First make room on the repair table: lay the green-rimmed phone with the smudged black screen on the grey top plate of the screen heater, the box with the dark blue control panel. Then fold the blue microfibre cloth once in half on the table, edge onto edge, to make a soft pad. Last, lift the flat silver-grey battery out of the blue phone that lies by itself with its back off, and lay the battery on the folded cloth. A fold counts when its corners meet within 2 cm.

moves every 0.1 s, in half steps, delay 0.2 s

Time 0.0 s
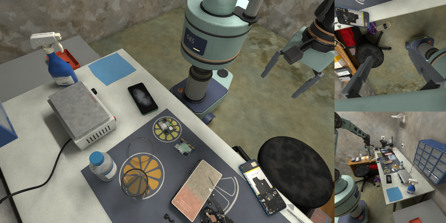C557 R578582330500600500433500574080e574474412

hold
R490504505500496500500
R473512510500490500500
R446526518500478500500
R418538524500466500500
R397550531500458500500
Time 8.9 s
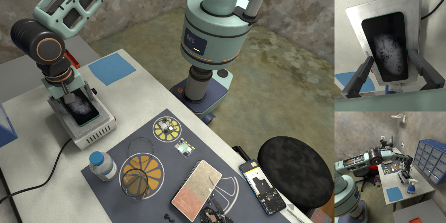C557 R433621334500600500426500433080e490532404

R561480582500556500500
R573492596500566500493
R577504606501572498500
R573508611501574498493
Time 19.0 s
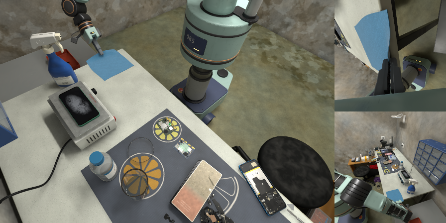C557 R432647418547571448453570553002e465537475

R513474485516500516500
R514472484519500519500
R513472487523500520500
R508474488525500521500
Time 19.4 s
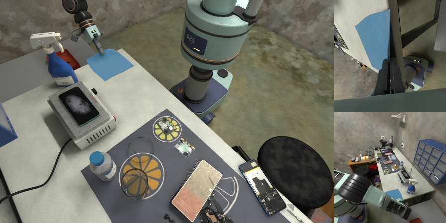C557 R434643417541579454447562558002e468526471

R508476490523500520500
R507478492523500520500
R508478494523500520500
R508476496525500521500
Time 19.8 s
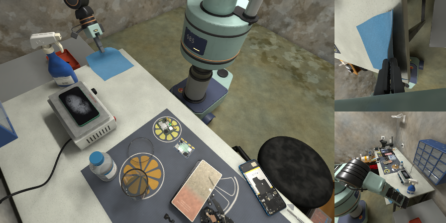C557 R435639415532588464441548565002e473514463

R508476494523500520500
R506480494523500520500
R509486492523500520500
R509490491523500520500
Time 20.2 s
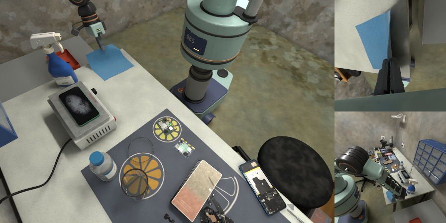C557 R436635413519596479436528571002e479504453

R512492489525500521500
R511492491525500521500
R512492489525500521500
R509490491523500520500
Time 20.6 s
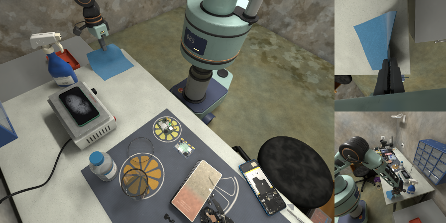C557 R438633412508599491434512574002e487499440

R509492491523500520500
R511496491523500520500
R512500489523500520500
R510504489522500522500
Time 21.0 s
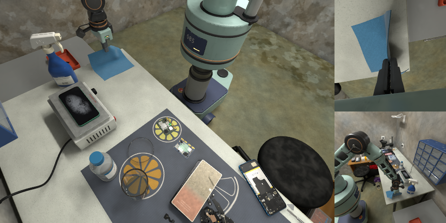C557 R440632410496600505433493574002e496496426

R509506491524500523500
R509504491525500521500
R511504491525500521500
R511502491523500520500
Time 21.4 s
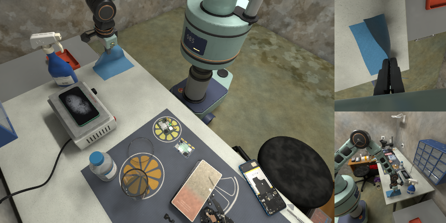C557 R442633408481596521436472571002e506499410

R511502491521498520500
R507500492516500516500
R504500495511500510500
R503500499506500506500
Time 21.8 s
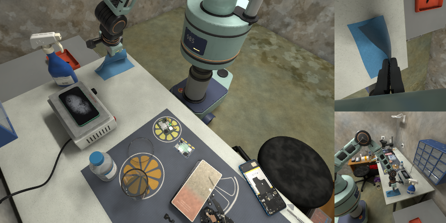C557 R443634407472591531439458567002e518504397

hold
hold
hold
hold
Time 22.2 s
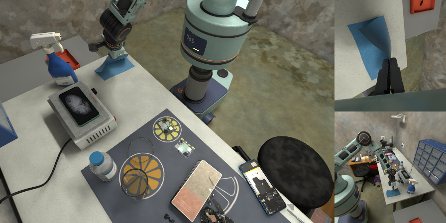C557 R444634406468588535441453565002e521506394

hold
hold
hold
R497500503
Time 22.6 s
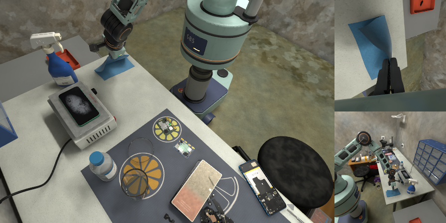C557 R444634406468588535441453565002e521506394

hold
hold
hold
hold
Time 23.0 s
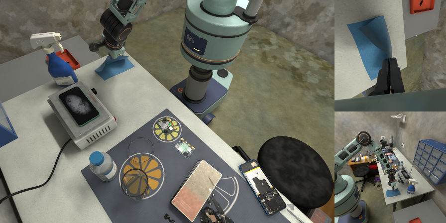C557 R443634407468588535441453566002e520506394

hold
R505502497504500501500
R508504496507502504500
R511510491511502510500
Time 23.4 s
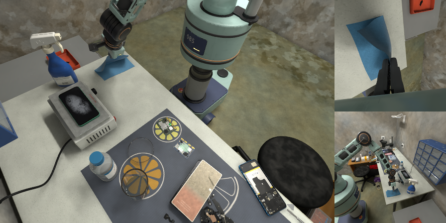C557 R443634407468588535441453565002e520506393

R512514489516504514500
R515518486520504517500
R518518485522504518500
R520518485521502520500
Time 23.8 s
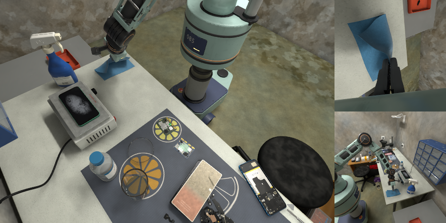C557 R445636405464583542445445563002e528514385

R518518485521502520500
R515526486519502519500
R512532489518502516500
R507530492515500513500
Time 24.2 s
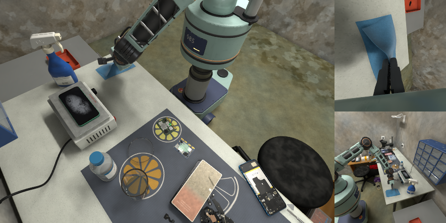C557 R448639402456573552453431556002e540527375

R506522496512500508500
R503512497
hold
hold
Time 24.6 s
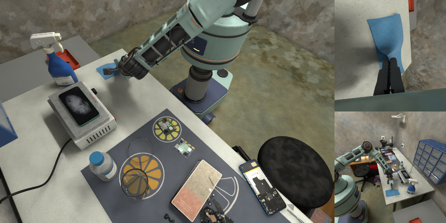C557 R450644401451565559459424549002e545538371

R501500498
hold
hold
hold
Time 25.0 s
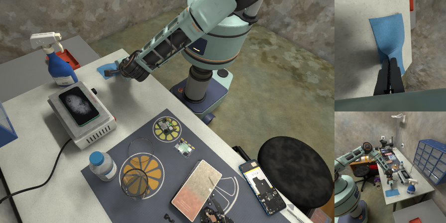C557 R450645401451564559459423549002e545538371

hold
R502498501
hold
hold
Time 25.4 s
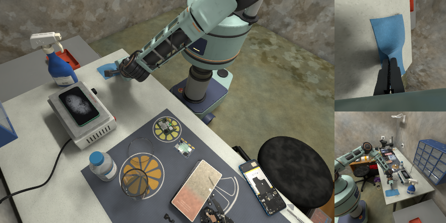C557 R450645401451564559459423549002e545538371

R499500502500500500512
hold
hold
hold
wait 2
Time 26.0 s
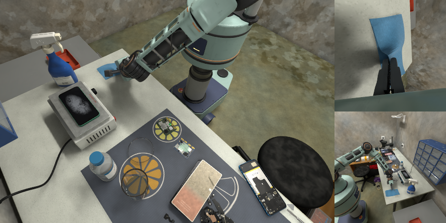C557 R450644401451564559459423549012e545538371

R503500497
R506496494
R513488485
R520480479
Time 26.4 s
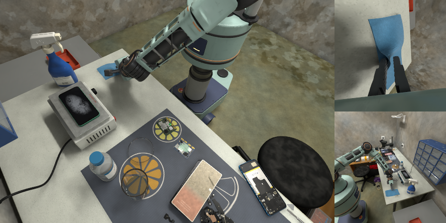C557 R450644401451564559459423549013e545537371

R521468480491500495512
R517460487478500482500
R510454501464502469529
R503450509453502459500
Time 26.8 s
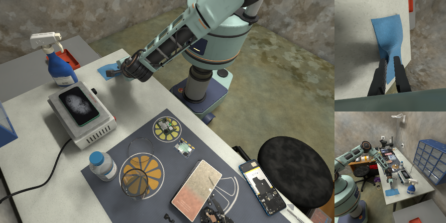C557 R453640397452566557457425551014e546529373

R501448515447500455540e372334637
R503444518444500454539e377350655
R503444516445500456529e387376663
R502446513449500458500e398404662
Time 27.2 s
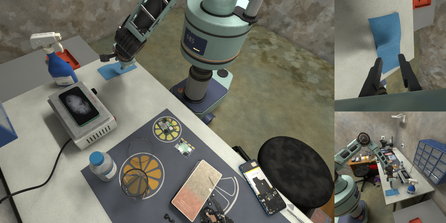C557 R454632399471589536443454568058e526501394

R501450511455500464507e419432644
R499460508465500472500
R501472504477500482500
hold
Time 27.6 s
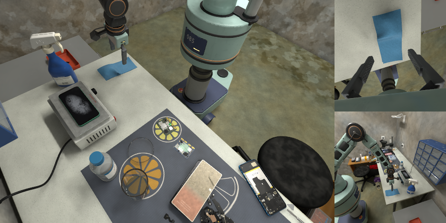C557 R454622401495600505436493577080e512487419

R502494501495500496500
hold
hold
R500500500
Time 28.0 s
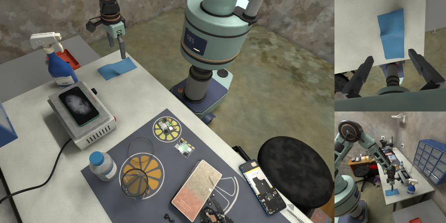C557 R455620401499600500436500577080e509486424

hold
hold
R500502500
hold
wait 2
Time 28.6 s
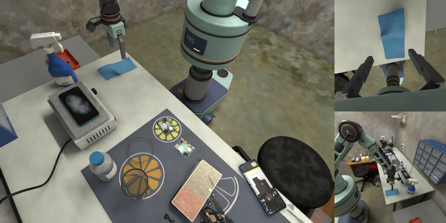C557 R455621401500600500436500577080e509486423

R515500488500496500500
R530500472500490500500
R556502447500484500500
R574504430500478500500
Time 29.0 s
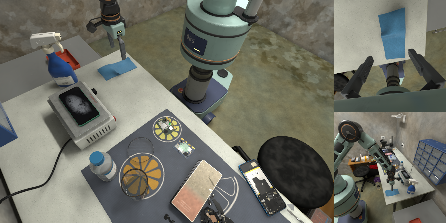C557 R458621398500600500434500575080e510486423

R588506418500474500500
R595506411500472500500
R599506411500470500500
R599504411500470500500
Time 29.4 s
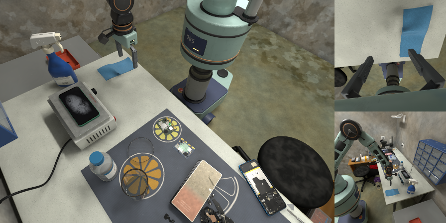C557 R471622386500600500424500565080e517485417

R598506408500470500500
R599506406501470498500
R599506406500470500500
R599506406500470500500
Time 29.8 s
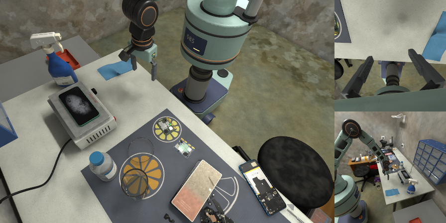C557 R488623370500600500413500550080e526485409

R598506408500470500500
R598504408500472500500
R597506412500472500500
R597506410498472499500e554522457
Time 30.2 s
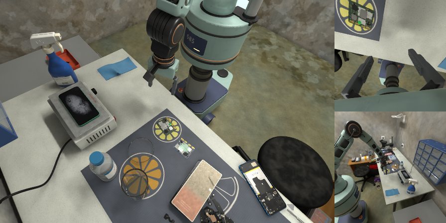C557 R505624353500600501406500534080e535488401

R600506409498470499500
R600506409500470500500
R598506408500470500500
R598506408500472500500
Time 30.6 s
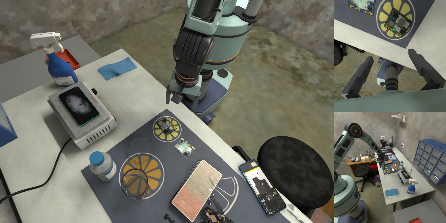C557 R523625337500600500401500516080e545492394

R596504408498472499500
R598506408498470499500
R598506408500470500500
R597506410500470500500
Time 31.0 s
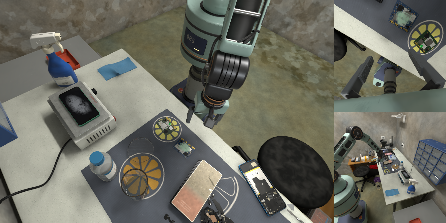C557 R540626321500600500400500498080e553499387

R600506409500472500500
R597506410498470499500
R598506408498472499500
R595508409500472500500
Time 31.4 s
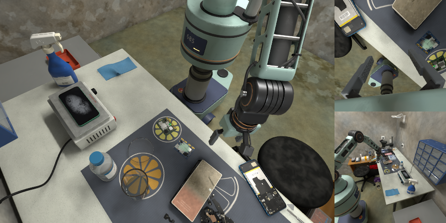C557 R559628303500600500402500478080e560510379

R592514414500476500500
R583522422500480500500
R573532433498488499500
R561538444498494499500
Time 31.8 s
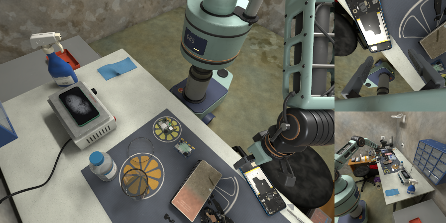C557 R574630289500600501406500465080e568526372

R548538457
R534532467
R521518480
R511508491
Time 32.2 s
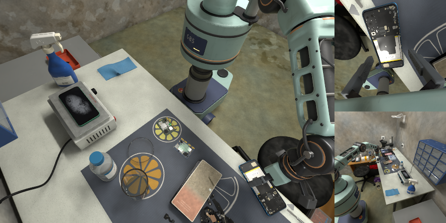C557 R583637281500600500407500463080e573544368

hold
hold
hold
R498508499500498500500
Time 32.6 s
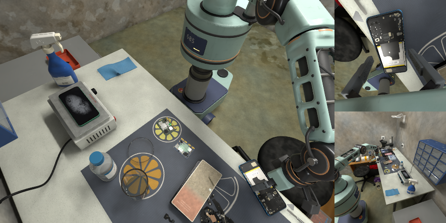C557 R584638279500600500407500463080e574547368

R499516497500496500500
R497524495
R495520496
R498516499
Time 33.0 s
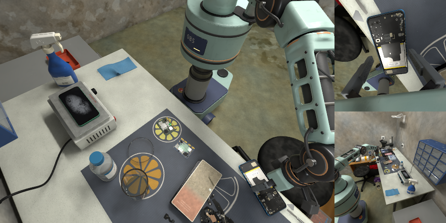C557 R584641279500600500408500461080e574550368

R498514499
R498514499
R500510500
R502506501
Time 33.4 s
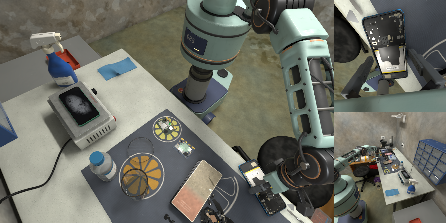C557 R584643279500600500408500461080e574553368

R504502501500500500484
R504504501
R502506501
hold
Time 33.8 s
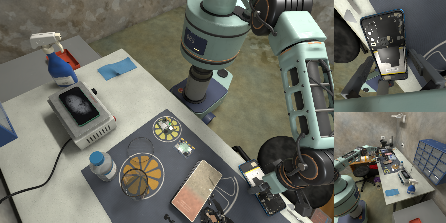C557 R584644279500600500408500462080e574554368

hold
hold
hold
hold
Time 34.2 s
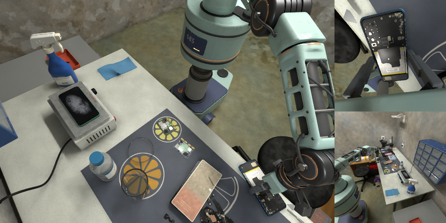C557 R584644279500600500408500462072e574555368

R496486505
R488470511
R465448524
R441436539
R416444556500496500500
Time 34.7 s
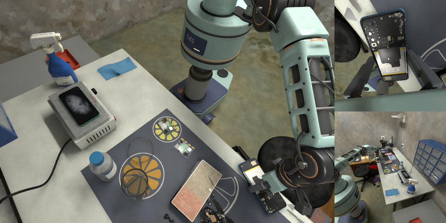C557 R582641280500600500408500461072e573547368

R403458569500494500500
R394478572500490500500
R393490574500488500500
R393496574500488500500
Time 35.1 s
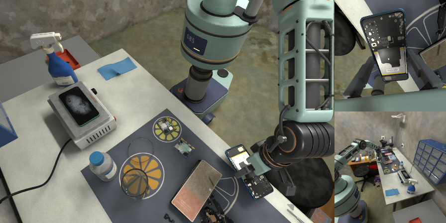C557 R565633291500600500409500459072e563525373

R393498574502488501500e442444529
R391498574502488501500
R391498574502488501500
R389498575500488500500
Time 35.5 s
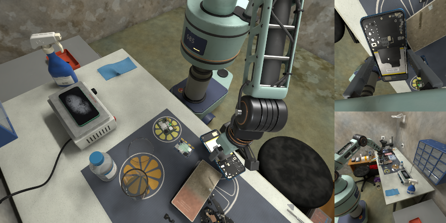C557 R547633304500600500412500452072e551514378

R389498575500488500500
R391498574500488500500
R391498574500488500500
R391498574500488500500
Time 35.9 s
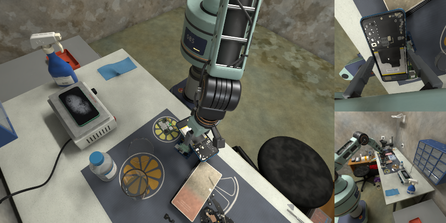C557 R527633317500600500416500445072e539507384

R391498574500488500500
R391498574502488501500
R391498574502488501500
R391498574502490501500
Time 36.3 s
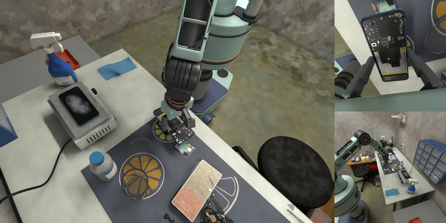C557 R508633330500600500421500439072e526504392

R392502572500490500500
R400518568500492500500
R408534560500494500500
R424546551
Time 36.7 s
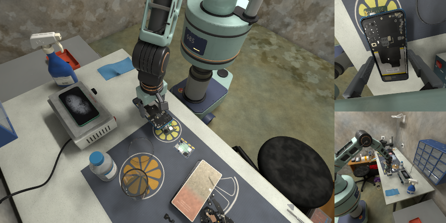C557 R487635344500600500425500434072e514503400

R440550541
R461544527
R481532513
R494516504
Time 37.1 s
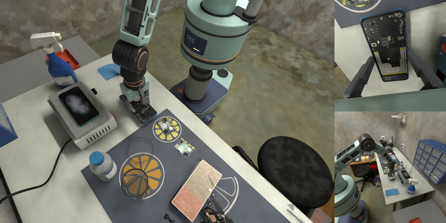C557 R476643350500600500426501433072e506509402

R502506501499500502510
R502502501
hold
R499500502
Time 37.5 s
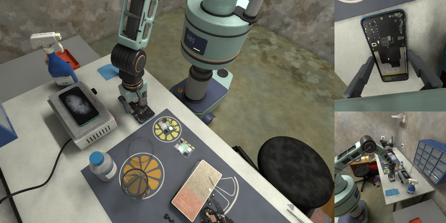C557 R477644350500600500426500433073e505510402

R497498501
hold
hold
hold
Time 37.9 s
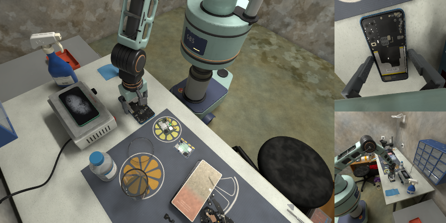C557 R476644351500600500425500433080e505510402

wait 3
R504498499
hold
hold
R502498501
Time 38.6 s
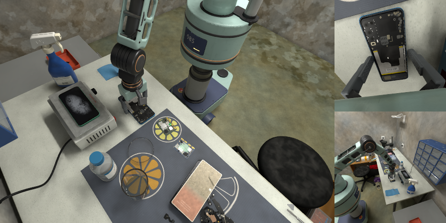C557 R477644350500600500426500433080e505510402

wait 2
R500494500
R500488500
R500482500
R500480500
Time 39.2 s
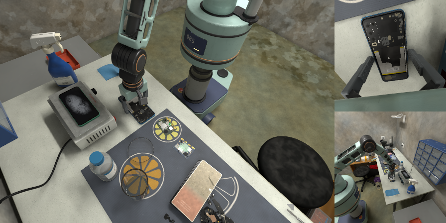C557 R477643350500600500426500433080e506509402

R501482503
R501486503498498499491
R506496500497498503500
R512504496494500506484
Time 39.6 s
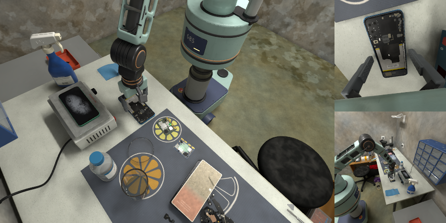C557 R477640351500600500426500433080e506507403

R518508496493500508500
R516510497494500506500
R509506499496500505500
hold
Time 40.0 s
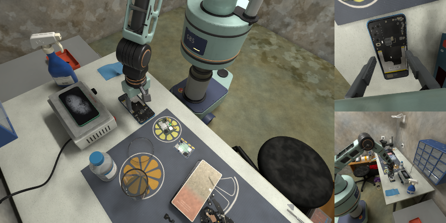C557 R479642350496600496426494433064e508506402

hold
hold
hold
hold
hold
